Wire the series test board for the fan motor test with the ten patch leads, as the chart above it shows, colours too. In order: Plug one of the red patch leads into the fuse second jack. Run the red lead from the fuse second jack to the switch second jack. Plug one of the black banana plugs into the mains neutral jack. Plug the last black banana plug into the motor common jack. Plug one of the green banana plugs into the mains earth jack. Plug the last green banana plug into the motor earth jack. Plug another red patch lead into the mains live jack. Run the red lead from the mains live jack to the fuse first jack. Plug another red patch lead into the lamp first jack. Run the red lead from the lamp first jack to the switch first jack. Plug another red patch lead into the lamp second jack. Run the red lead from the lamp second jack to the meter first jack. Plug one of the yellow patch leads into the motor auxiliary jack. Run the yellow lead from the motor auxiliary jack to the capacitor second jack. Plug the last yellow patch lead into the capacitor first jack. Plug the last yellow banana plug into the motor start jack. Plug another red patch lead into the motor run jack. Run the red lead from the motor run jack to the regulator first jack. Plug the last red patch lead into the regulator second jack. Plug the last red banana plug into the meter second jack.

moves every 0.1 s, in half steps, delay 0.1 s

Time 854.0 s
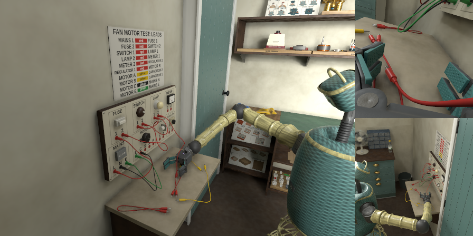C520 R497673506441520421420501560100e619621623

hold
hold
R501500499500500500476
hold
hold
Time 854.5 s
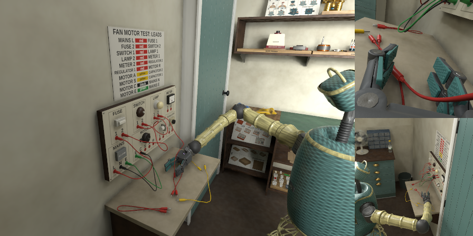C520 R497673506441520421420501560065e619621623

hold
R501498499501500501476
R503498497
hold
R501500499
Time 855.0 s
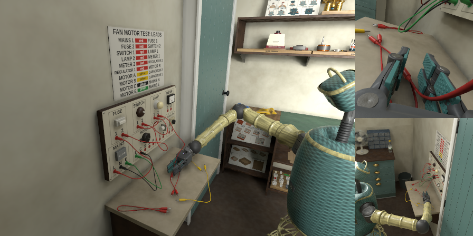C520 R497673506441520422420500560028e619621623

R501500499
hold
hold
hold
hold
R503500497500500500492
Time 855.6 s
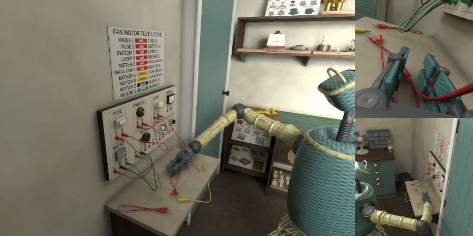C520 R498673506441520422420500560028e619622623

R505500494500500500472
hold
hold
R501500499
hold
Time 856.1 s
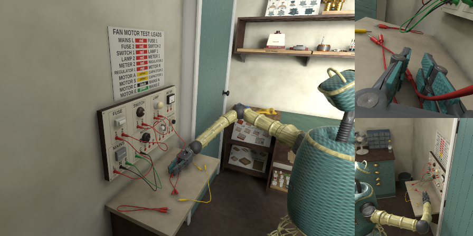C520 R498673505441520422420500560012e619622623

hold
hold
hold
hold
hold
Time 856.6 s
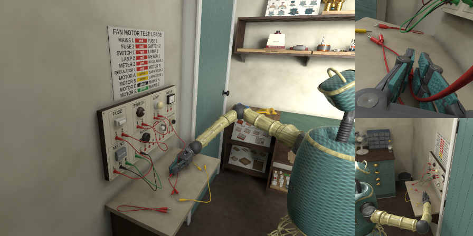C520 R498673505441520422420500560010e619622623

hold
R510476501505506494500
R523456505511512491500
R544450511515528487500
R561460519516542483500e565500533
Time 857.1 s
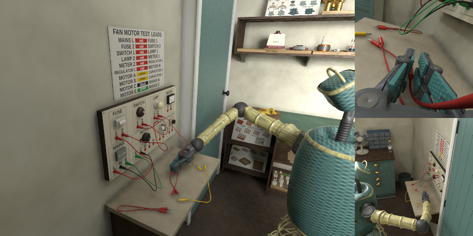C520 R501668506439525425423501563010e622616624

R567470531514550483500e563520535
R566478538508554486500e550516525
R565484545503560491500e536500512
R561486558501568499500
R554490568499572504500
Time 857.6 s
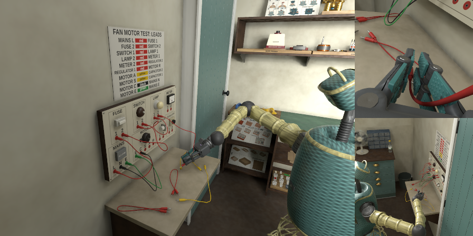C520 R518661515417541463460502592010e637618631

R543490574497574506500
R535488580497576509500e460502484
R531484578500576508500e443498476
R529484574503572508500
R529488557503558506500
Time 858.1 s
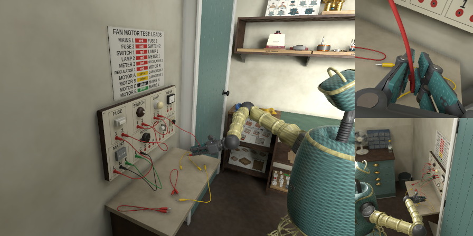C520 R530657536410536523526503597010e633619630

R524490539502542504500
R513494518503522503500
R503500503503508500500
hold
hold
